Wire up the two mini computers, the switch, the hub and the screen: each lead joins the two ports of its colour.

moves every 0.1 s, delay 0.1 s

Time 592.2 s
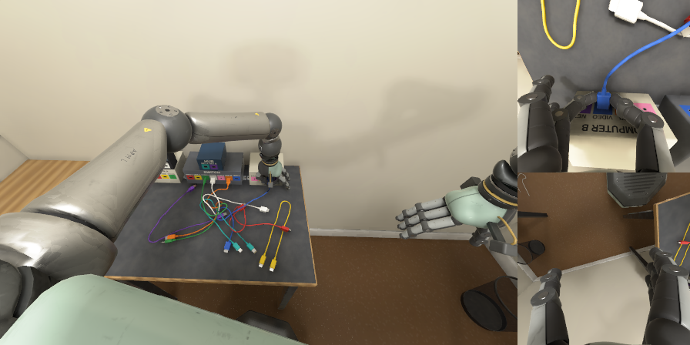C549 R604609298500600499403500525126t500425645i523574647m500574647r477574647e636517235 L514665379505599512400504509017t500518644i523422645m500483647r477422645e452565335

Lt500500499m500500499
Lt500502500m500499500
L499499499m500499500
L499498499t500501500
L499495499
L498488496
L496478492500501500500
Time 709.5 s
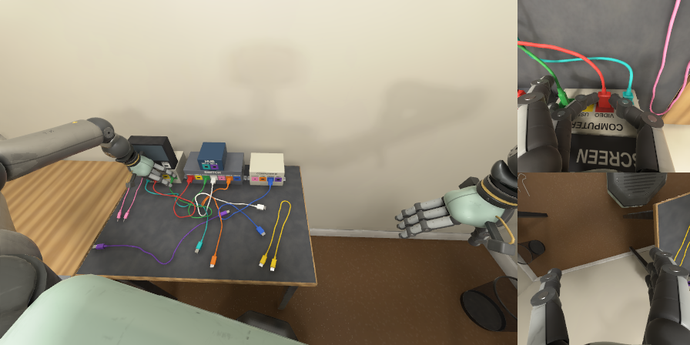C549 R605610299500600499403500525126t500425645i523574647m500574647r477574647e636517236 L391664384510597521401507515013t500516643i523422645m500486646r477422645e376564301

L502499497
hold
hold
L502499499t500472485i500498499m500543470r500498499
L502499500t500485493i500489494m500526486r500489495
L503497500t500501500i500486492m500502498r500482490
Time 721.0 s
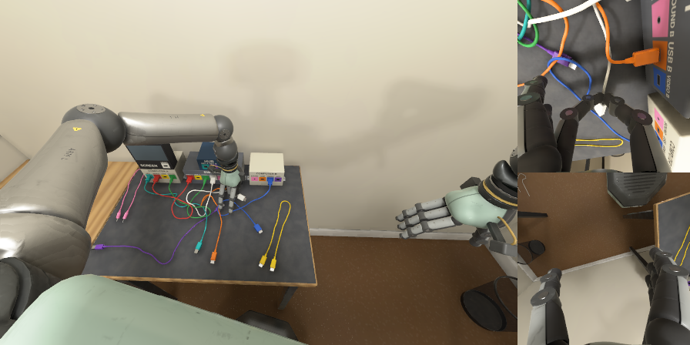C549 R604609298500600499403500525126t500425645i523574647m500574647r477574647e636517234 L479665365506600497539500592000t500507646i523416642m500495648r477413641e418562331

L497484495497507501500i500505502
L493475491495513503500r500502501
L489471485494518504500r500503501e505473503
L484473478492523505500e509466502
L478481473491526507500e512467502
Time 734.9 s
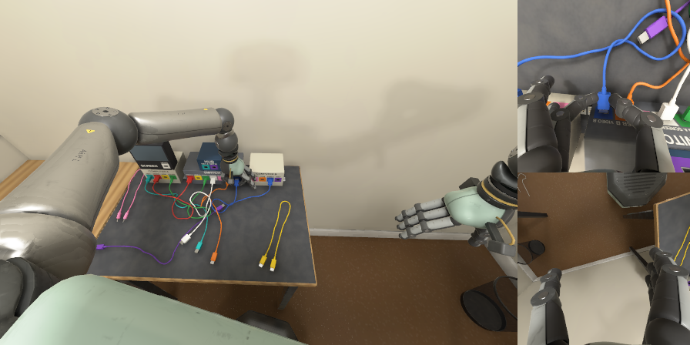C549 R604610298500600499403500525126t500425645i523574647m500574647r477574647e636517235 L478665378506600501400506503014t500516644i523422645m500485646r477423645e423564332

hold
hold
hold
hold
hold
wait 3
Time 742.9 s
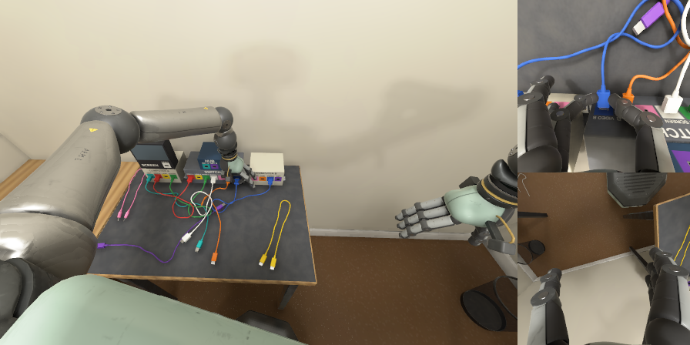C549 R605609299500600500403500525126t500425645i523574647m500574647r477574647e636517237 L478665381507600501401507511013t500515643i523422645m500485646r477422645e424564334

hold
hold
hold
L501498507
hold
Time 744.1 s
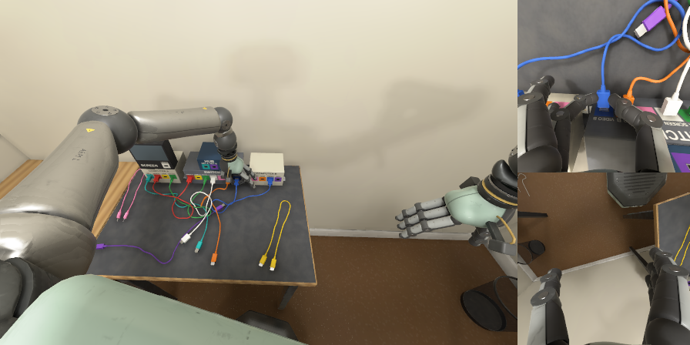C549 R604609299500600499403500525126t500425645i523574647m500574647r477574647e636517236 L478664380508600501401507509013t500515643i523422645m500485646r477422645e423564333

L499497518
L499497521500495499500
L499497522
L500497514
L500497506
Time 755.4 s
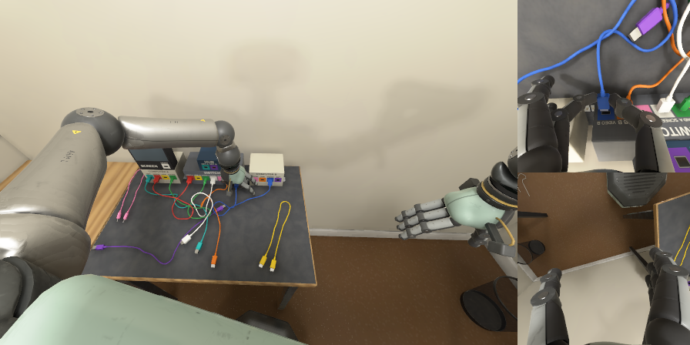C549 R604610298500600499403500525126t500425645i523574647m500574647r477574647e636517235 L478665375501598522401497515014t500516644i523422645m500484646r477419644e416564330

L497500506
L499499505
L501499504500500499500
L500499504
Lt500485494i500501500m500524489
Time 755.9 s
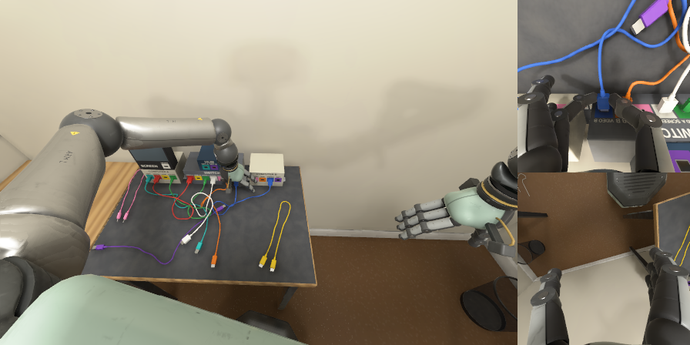C549 R604610298500600499403500525126t500425645i523574647m500574647r477574647e636517235 L477665378504598520401501513014t500516644i523422645m500484646r477419644e416564330

Lt500484493m500527487
hold
L500499502
L500498503t500480491i500499500m500531484
L500498506500500500500t500474486m500540475r500500499
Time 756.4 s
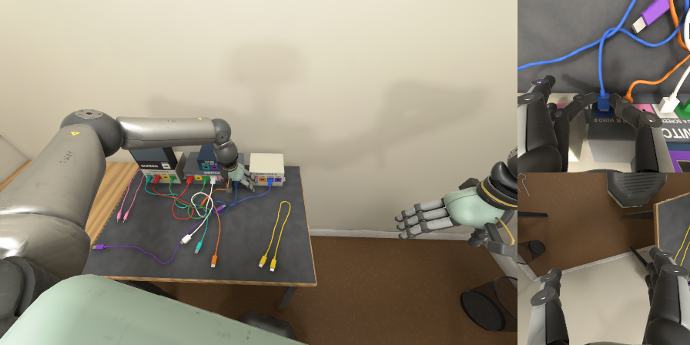C549 R604610298500600499403500525126t500425645i523574647m500574647r477574647e636517235 L477665378504598520401502513014t500516644i523423645m500484646r477419644e416564330

L500498509500501500500t500473485m500541474
L500498510t500473485r500501500
L500498509501500500500r500503501
L500498505
L500499500e502497501
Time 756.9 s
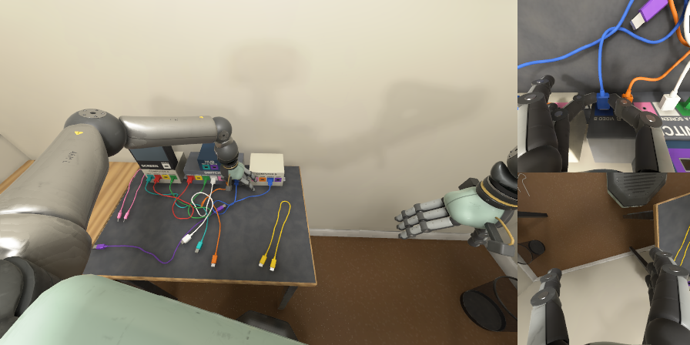C549 R604610299500600499403500525126t500425645i523574647m500574647r477574647e636517236 L477665380504598519401501514013t500515643i523422645m500484645r477421644e417564331

L500499499
hold
hold
hold
L500498505500500499500t500471483m500545468
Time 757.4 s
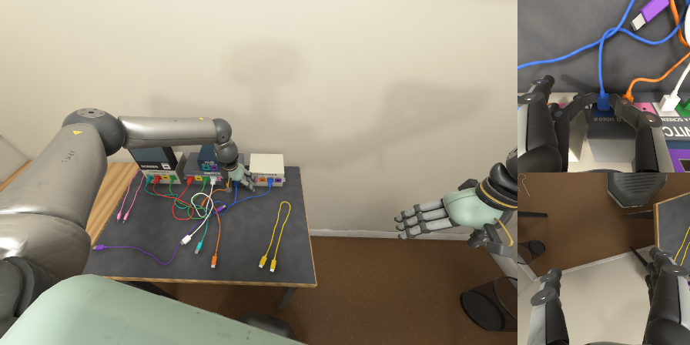C549 R604611298500600499403500525126t500425645i523574647m500574647r477574647e636517235 L477666379504598520401501513013t500515643i523422645m500484645r477422645e417564330

L500498509500500498500t500470482m500546467
L500498511501500498500
L500498512
L500499506
L501499500
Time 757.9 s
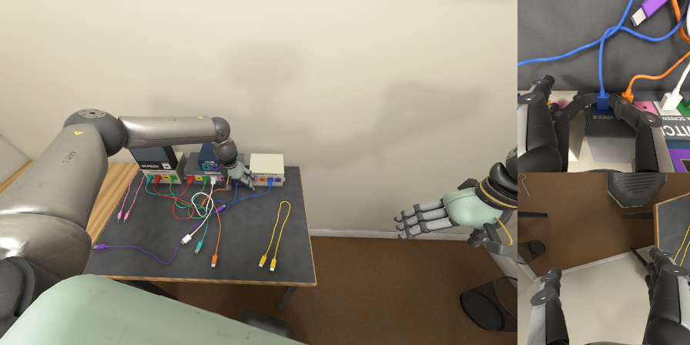C549 R604611299500600499403500525126t500425645i523574647m500574647r477574647e636517236 L477666381506598518401503514013t500515643i523422645m500484645r477422645e417564331

L501499499
hold
hold
Lt500476487m500537478
Lt500491497m500514495
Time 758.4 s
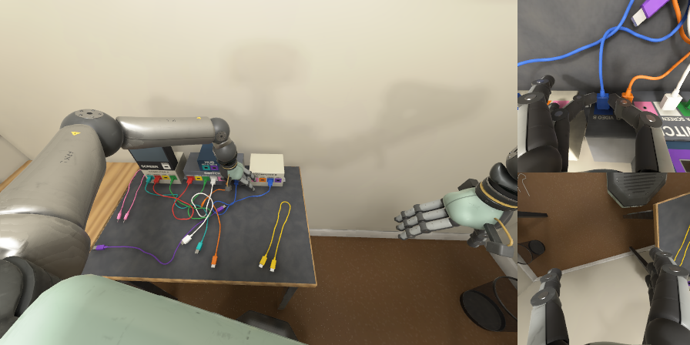C549 R604611298500600499403500525126t500425645i523574647m500574647r477574647e636517235 L477666380506598519401503513013t500515643i523422645m500484645r477422645e416564330

Lt500501500m500500501
Lm500499500
hold
Lt500500499m500500499
L500499500
L501497500
L501493499
L500483494500504499500
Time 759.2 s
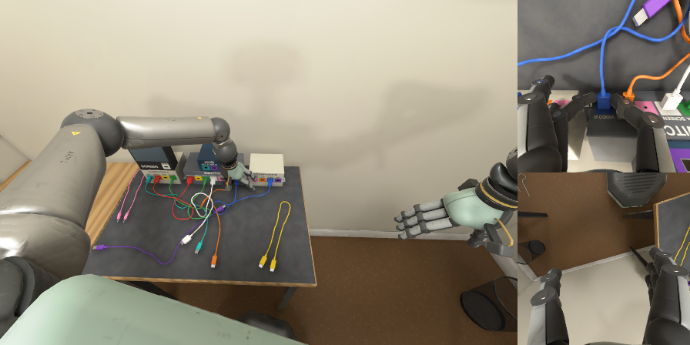C549 R604611298500600499403500525126t500425645i523574647m500574647r477574647e636517235 L478666380506598519401503513018t500518643i523422645m500482646r477422645e416564330

L498475487500511500500
L494476475500526501500t500500501i500494497m500499500r500494497
L493481465499539501500t500502501i500486492m500499501r500487493
L492489462499544500500t500503502i500486492m500498501r500486492e473488487
L492496464500544500500t500503501i500487491r500487492e479491490
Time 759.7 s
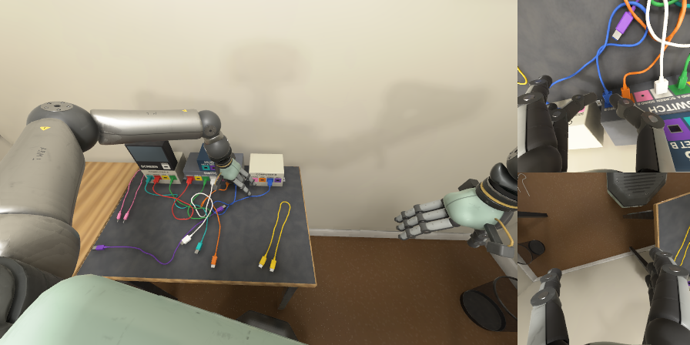C549 R604611298500600499403500525126t500425645i523574647m500574647r477574647e636517235 L476655370512598516413502549019t500518644i523417642m500482646r477417642e406558326

L493500466500545501500t500503501i500489492r500489493
L494501468500545501500i500491494r500491494
L494502469500545501500r500493495
L495501470500545500500i500496497
L494501470500544500500e498493499
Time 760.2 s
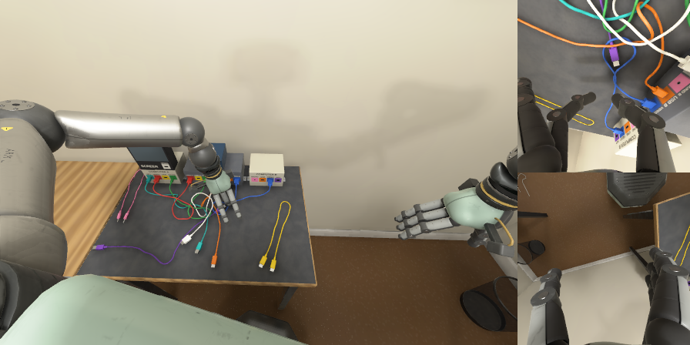C549 R604610298500600499403500525126t500425645i523574647m500574647r477574647e636517235 L473654352519598503479502598023t500521645i523399631m500481646r477400631e397555320

L494502471500544500500
L495502470500546500500r500499499
L495503469501546500500
L495503470501545500500
L495504469500544500500e511494507
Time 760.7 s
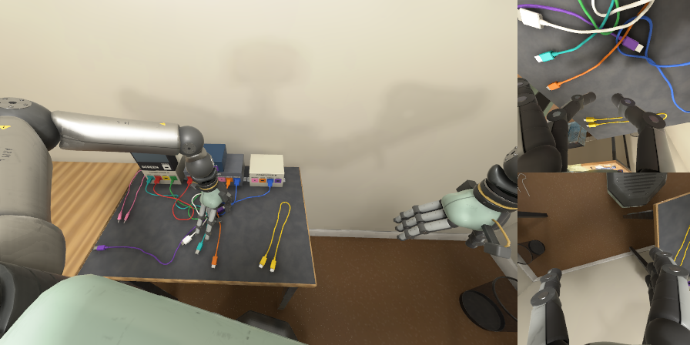C549 R604612298500600499403500525126t500425645i523574647m500574647r477574647e636518235 L470657335515598488561501579023t500521645i523398630m500481646r477398629e396553320

L494508467500545500500
L495511466501545500500
L494516464500545500500
L494520465500541500500
L494524468500530500500e512522506
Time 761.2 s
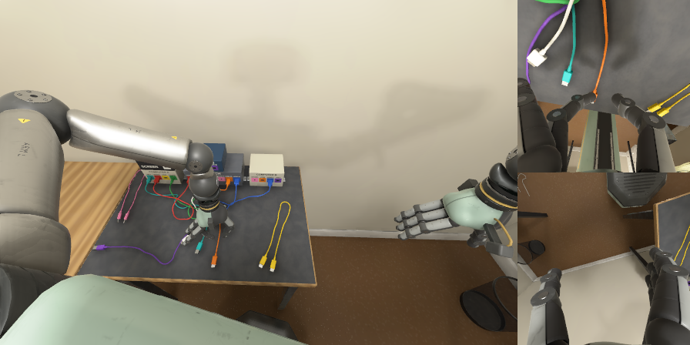C549 R604611298500600499403500525126t500425645i523574647m500574647r477574647e636517235 L466662317501598481600500506023t500521645i523398630m500481646r477397629e403552324

L495525475500517500500
L496516486500507500500
hold
hold
hold
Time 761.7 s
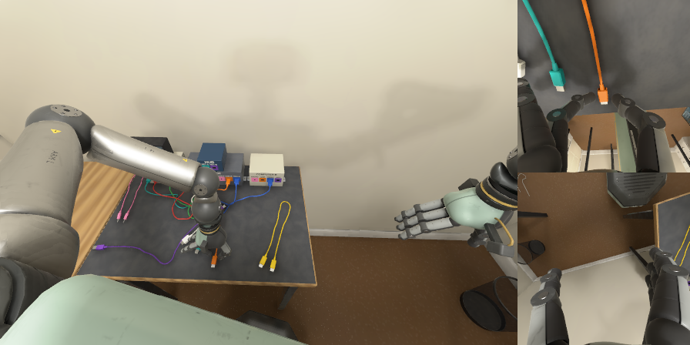C549 R604610298500600499403500525126t500425645i523574647m500574647r477574647e636517235 L465671307495598482597500475023t500521645i523398630m500481646r477397629e406560326

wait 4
L499502500
L498505500
L498507500
L499508500
L499505499
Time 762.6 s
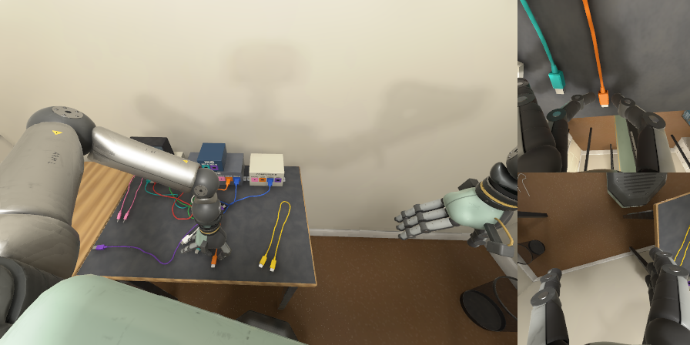C549 R604611298500600499403500525126t500425645i523574647m500574647r477574647e636517235 L464673307495598482597500475023t500521645i523398630m500481646r477397629e406561326

hold
hold
hold
L499500498
Lt500501500
L499500498
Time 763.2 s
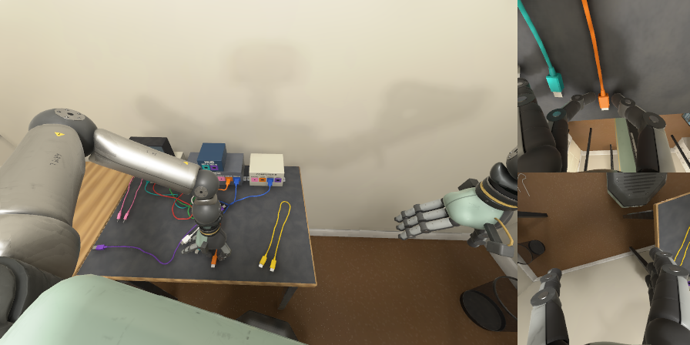C549 R604611298500600499403500525126t500425645i523574647m500574647r477574647e636517235 L464674307495598482597500475023t500521645i523398630m500481646r477397629e406562326

L499500498
hold
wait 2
L500503500t500497500m500503500
L500507500t500496500m500504500
L499507501
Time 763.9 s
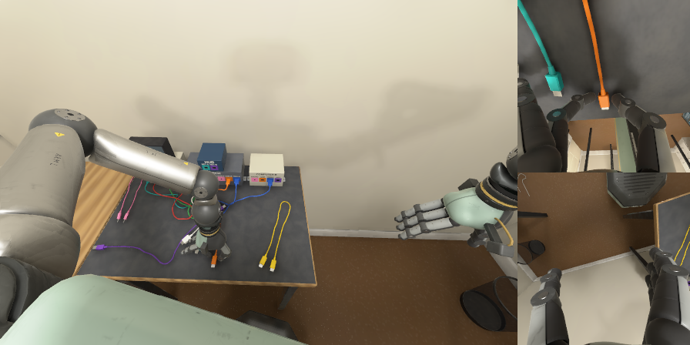C549 R604611298500600499403500525126t500425645i523574647m500574647r477574647e636517235 L464674307496598481597500475023t500521644i523398630m500481646r477397629e406562326

Lt500496500
L498507502m500504500
Lm500504500
L498505502
L498500502m500504501
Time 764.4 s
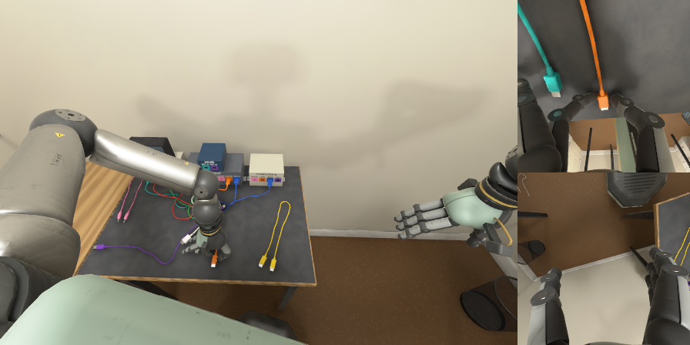C549 R604611299500600499403500525126t500425645i523574647m500574647r477574647e636517236 L464674307496598481597499475019t500519644i523398630m500483646r477397629e406562327

L500487503500498501500t500497501m500504501
L505473504500493500500t500496500m500504500
L517467510500478500500t500496500m500506499
L527471517500463500500t500495500m500506500
L531479521500456500500t500496500m500505500e505492503
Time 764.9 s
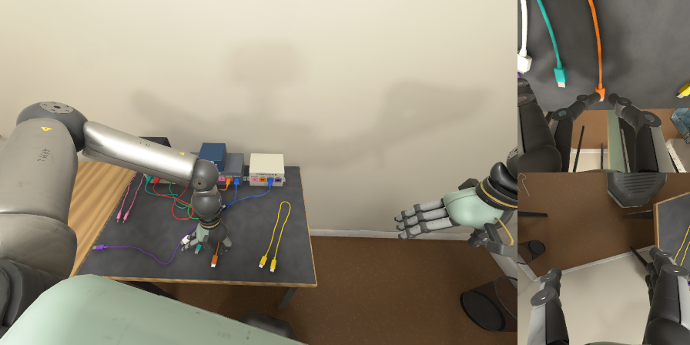C549 R604610298500600499403500525126t500425645i523574647m500574647r477574647e636517235 L468665310499598481600500491009t500515645i523398629m500488647r477397629e405557325

L529486523500455500500t500496500m500505500
L526491524500456499500t500496500m500504500
L523494523500456499500t500496500
L521495522500456500500t500496500
L521496523500455499500t500497499m500506497
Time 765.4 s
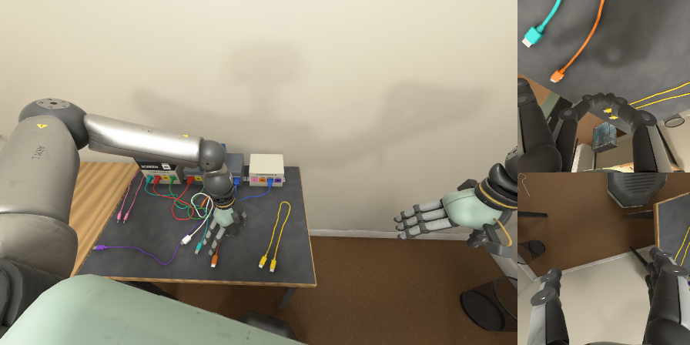C549 R604611298500600499403500525126t500425645i523574647m500574647r477574647e636517235 L483658323513598486574500568000t500510645i523398629m500494647r477397629e406557326

L521496523500456499500t500490495i500502502m500517491r500505504e509504504
L521496523500456499500t500495498i500508506m500509496r500506505e514503506
L520497525501455500500t500497499i500508506m500506498r500506505e516504507
L517498525500456500500t500498499i500505504r500506505e517504507
L515499527500456499500i500506504m500505498r500506505
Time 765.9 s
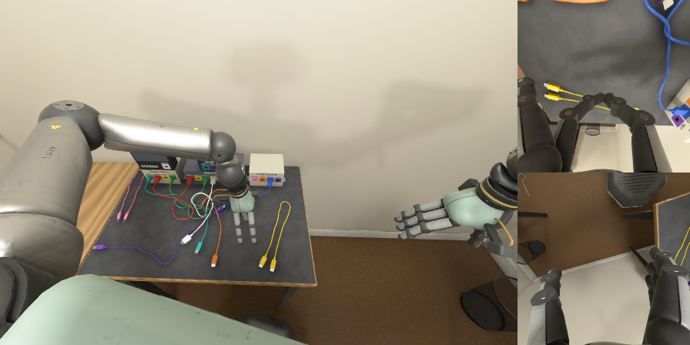C549 R604610298500600499403500525126t500425645i523574647m500574647r477574647e636517235 L495656337520598501497500600000t500509645i523404635m500495647r477402633e412559329

L514500529501456499500t500498499r500505504
L513502532501455500500i500503502r500502501
L511504535501456500500i500501501r500499499
L509507539501456499500r500499499e531508506
L506511541501459499500r500501501e531508505
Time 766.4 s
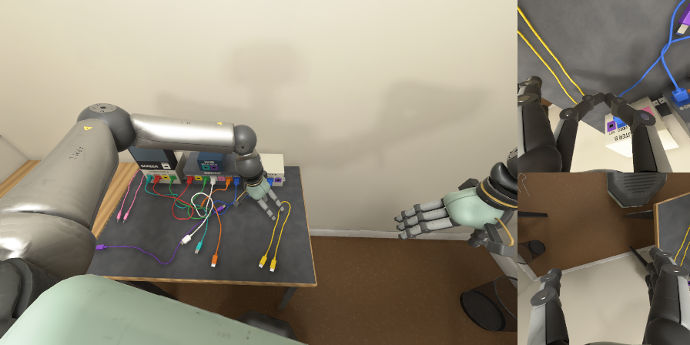C549 R604610298500600499403500525126t500425645i523574647m500574647r477574647e636517235 L503657354513598516423500564000t500509645i523409638m500495647r477408638e425563333

L503514537501471500500r500502501e527510503
L500517530501484500500e520511501
L499510520501494500500i500500499r500501500
L498503512t500498499
L499499505
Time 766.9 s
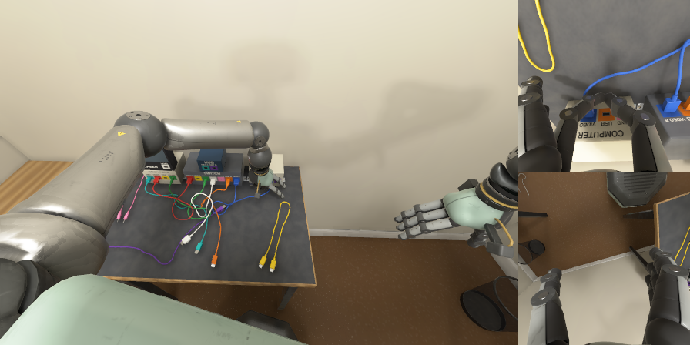C549 R604611298500600499403500525126t500425645i523574647m500574647r477574647e636517235 L505665372504598520403500522000t500509645i523410639m500495647r477409638e437568334

Li500499500m500504498
hold
hold
hold
Lm500504498
L498499499
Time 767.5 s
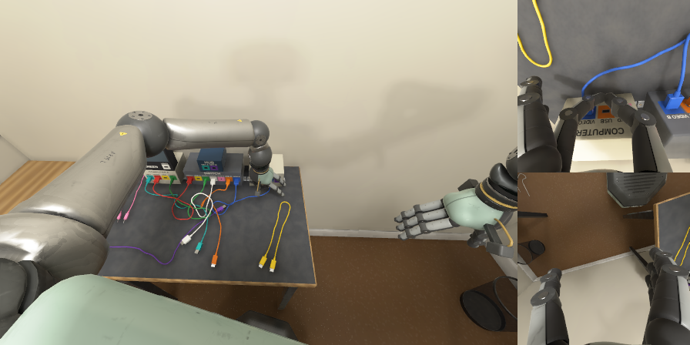C549 R604611298500600499403500525126t500425645i523574647m500574647r477574647e636517235 L505665374504598520403499523000t500510645i523409638m500495647r477409638e438568334

hold
Lt500499499
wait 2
L497485493500504500500t500500499i500499499m500502499r500499500
L495473485500510500500t500505500i500494496m500494500r500494496
L488473475499524500500t500511500i500490492m500486500r500491493
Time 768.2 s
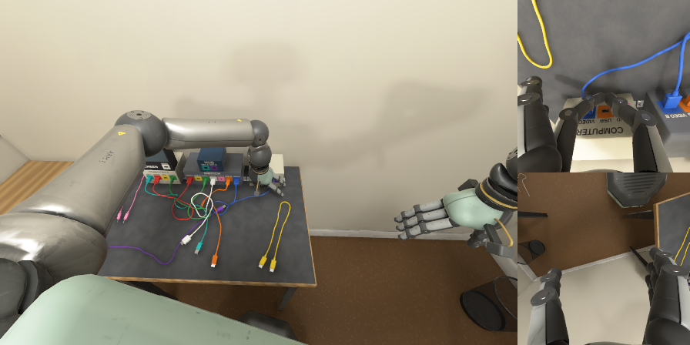C549 R604611298500600499403500525126t500425645i523574647m500574647r477574647e636517235 L504663373505598520403499525000t500510645i523409638m500495646r477409638e436566334

L480482466498537501500t500512500i500490492m500484500r500490492
L477491464498543501500i500495496
L478497467499544500500t500505500e467492491
L480501469499545501500i500497497e471491491
L482502471499544501500
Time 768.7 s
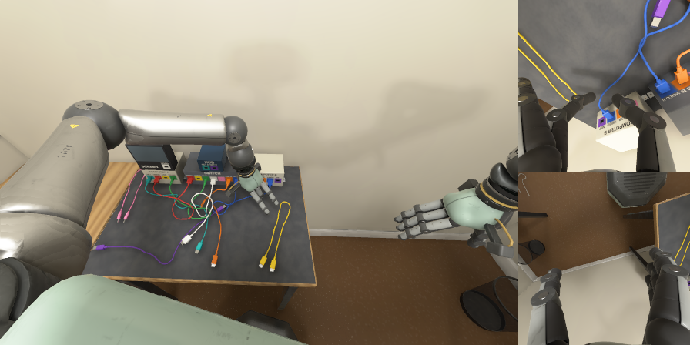C549 R604611298500600499403500525126t500425645i523574647m500574647r477574647e636517235 L496654357515598513439499579025t500522645i523399631m500480646r477398629e417560331

L483502471499545501500i500499499m500501500
L483502473499544501500t500499500
L483502473499544501500
L483502473500545502500e495493498
Re499498503 L483502473501545501500e497492499
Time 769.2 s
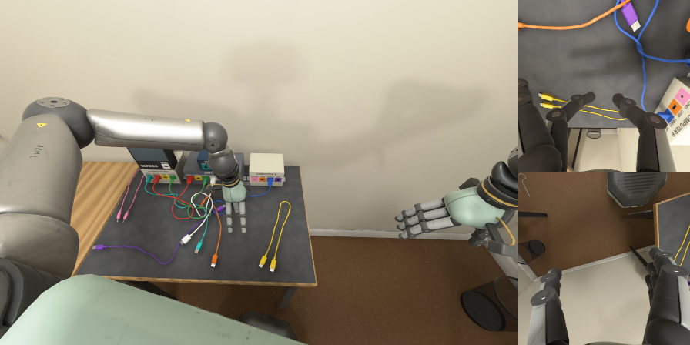C549 R604610298500600499403500525126t500425645i523574647m500574647r477574647e636517235 L486655342518598497518500598025t500522645i523397629m500480646r477397629e407556326

L483502473500544501500e497495499
L483504472500543501500e500495500
L483507470501544501500
L483507470501544501500
L481511469501544501500
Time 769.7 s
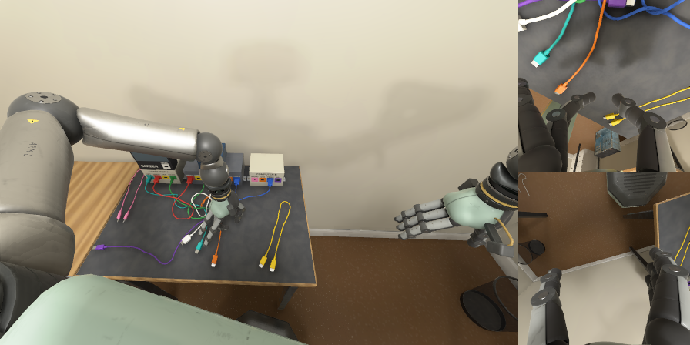C549 R604610298500600499403500525126t500425645i523574647m500574647r477574647e636517235 L477657326509599487586499552024t500522645i523397629m500480646r477397629e405553326

L480515468501544501500
Re500500502 L480519466500542501500e505506502
L482523471500529500500e503510501
L486524478500516500500
L492515488500507500500
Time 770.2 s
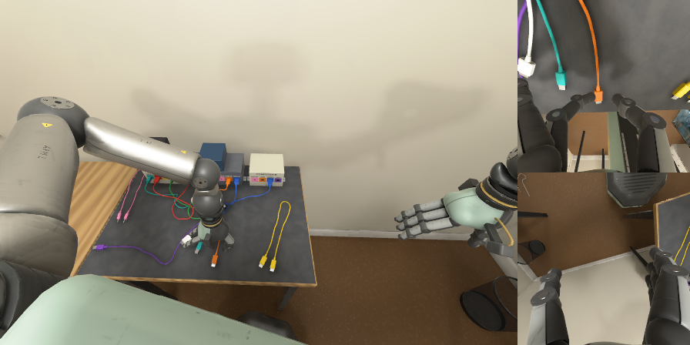C549 R604611298500600499403500525126t500425645i523574647m500574647r477574647e636517235 L467667310497599486598500479024t500522645i523397629m500480646r477397629e406557326

hold
hold
L500499499
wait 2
L500499498504500513500
L500499497507500523500
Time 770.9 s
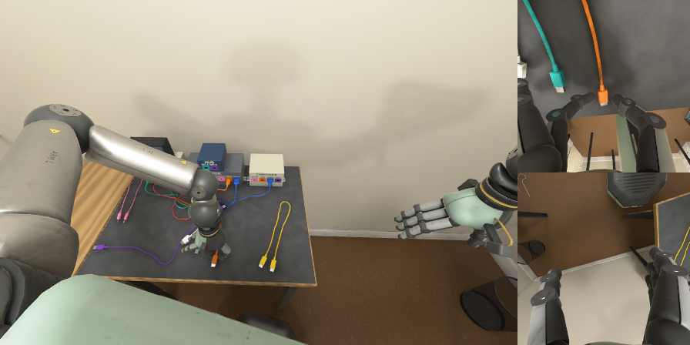C549 R604611298500600499403500525126t500425645i523574647m500574647r477574647e636517235 L465671307496599486596500473024t500522645i523397629m500480646r477397629e406560326

L503501499505501517500
L502505500502500507500
L498507499
L497508498
L498505499
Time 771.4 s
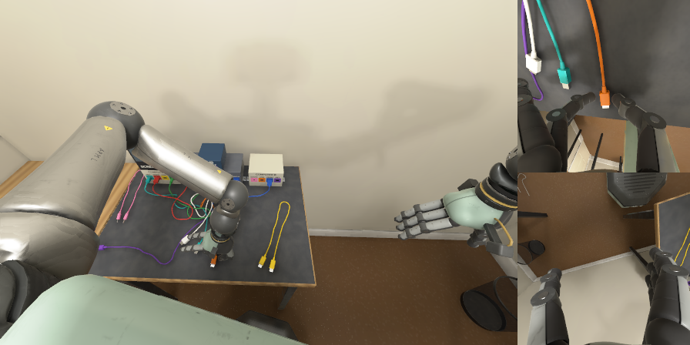C549 R604611298500600499403500525126t500425645i523574647m500574647r477574647e635517235 L464673306473596493594524474024t500522645i523397629m500480646r477397629e427562333

Lt500501501
hold
Lt500502502
Lt500503502
L497501498t500504502
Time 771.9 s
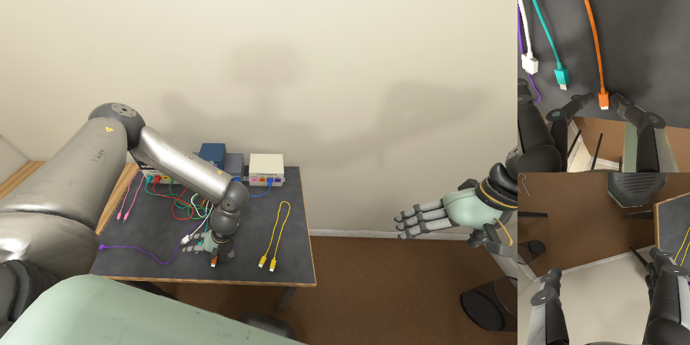C549 R604611298500600499403500525126t500425645i523574647m500574647r477574647e636517235 L465674307474596493594523474022t500519644i523397629m500480646r477397629e427563334

L497501497
L497502496t500504502
L498503496
Lt500505502
Lt500506502
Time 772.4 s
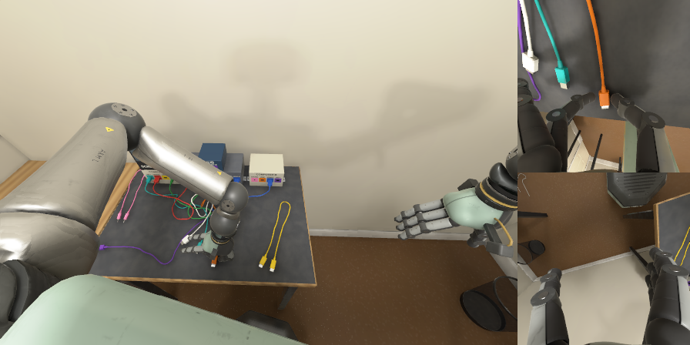C549 R604611298500600499403500525126t500425645i523574647m500574647r477574647e636517235 L465673306474596493594523474022t500519644i523397629m500480646r477397629e428563333

hold
Lt500507502
Lt500502502m500501500
L498501500499500500500t500501501
L498499501499499499500t500498500i500501501m500505499r500501501
L498499502t500494498i500505504m500511497r500505504
L498500501500500499500t500489496i500506505m500516494r500506505
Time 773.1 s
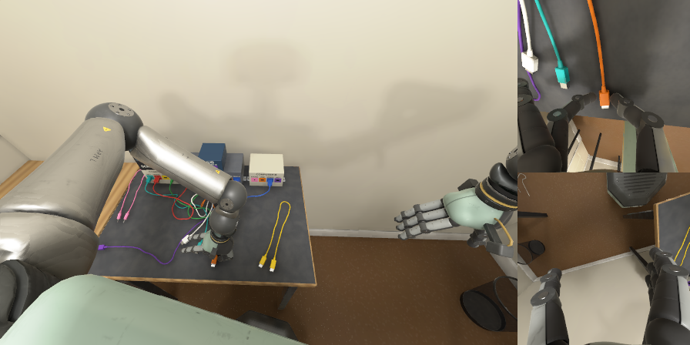C549 R604611298500600499403500525126t500425645i523574647m500574647r477574647e636517235 L465673306475597492594522475019t500519645i523398630m500483646r477398629e426562333

L498501500499500496500i500506505m500514495r500506505
L498502499498500491500t500503502i500496497m500494503r500496497
L498502500498500489500t500505503m500492504
L497503500497500489500t500506503m500492504
L497505500497500490500m500492504
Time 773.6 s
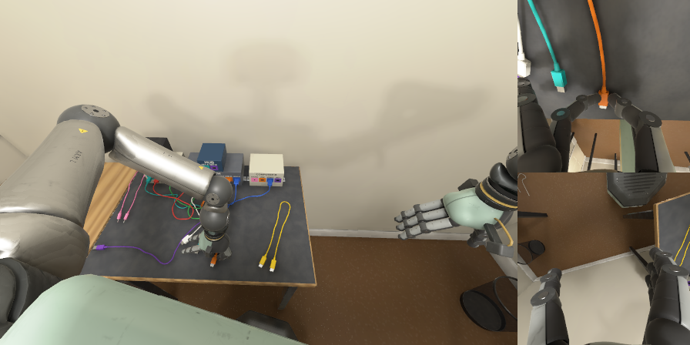C549 R604611298500600499403500525126t500425645i523574647m500574647r477574647e636517235 L464674307487599489596510474010t500516645i523398630m500489644r477398630e416562330

L498506499498500492500t500501500m500491504
L499506499499500495500m500492504
Lm500498502
Lm500499501
Lm500500501
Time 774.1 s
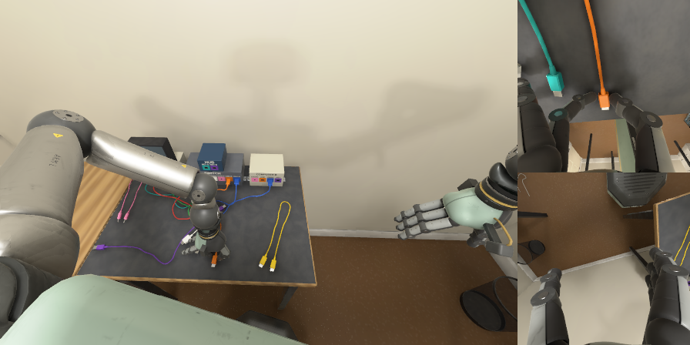C549 R604611298500600499403500525126t500425645i523574647m500574647r477574647e636517236 L464674307496599487597500474018t500518645i523398630m500482647r477398629e405562326

Lt500498500m500502500
L500505500t500495500m500506500
L500507500m500507499
L500507501t500495500
Lt500499500m500502500
L498507502t500494498i500501500m500510496r500501501
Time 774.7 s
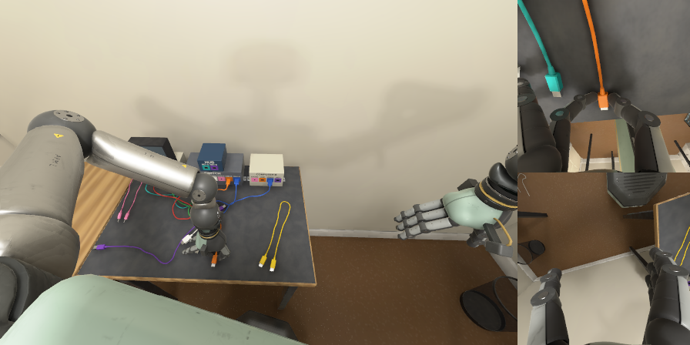C549 R604611299500600499403500525126t500425645i523574647m500574647r477574647e636517236 L464674307497599487597500474014t500515645i523398630m500484647r477398629e405562326

Lt500489495i500504503m500519492r500504503
L498505502t500485493i500507505m500525488r500507506
L498501502i500506505r500506505e504498502
L498494501i500504503m500523490r500506505e503493502
L499488500i500502502r500506505
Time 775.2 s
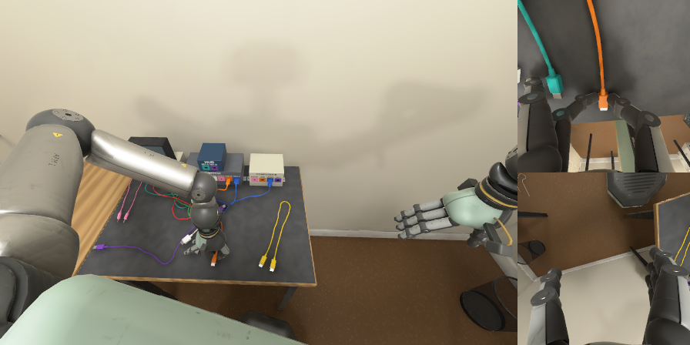C549 R604611298500600499403500525126t500425645i523574647m500574647r477574647e636517236 L464674308497599487597499474010t500514644i523408638m500486646r477404635e405562326

L499490498i500502501r500506504
L500495498
Lt500488495i500501501m500519491r500504502
Lt500493497m500512495r500505503
L499500500t500494498m500510496r500506504
